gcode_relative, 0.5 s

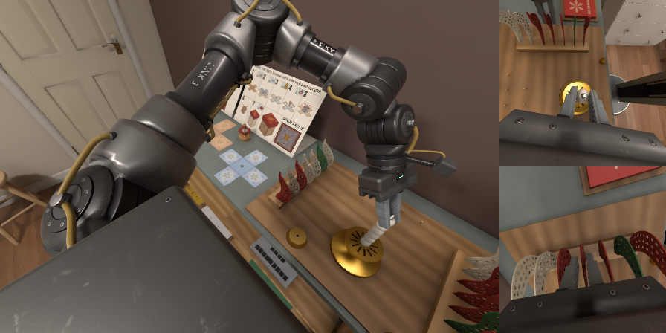R 539 -258 115, 0 0 -100, -100 4 0, 16. L 470 -5 210, -16 -52 -84, -96 29 0, 22. Base. Camera 106 58 594, 48 50 -72, 72 -69 0

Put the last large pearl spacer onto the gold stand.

T1 G91 G1 X0.0 Y0.0 Z0.0 A0.0 B0.0 C0.0 S0.1
T2 G91 G1 X-0.5 Y0.8 Z-1.3 A0.0 B0.0 C0.0 S38.2
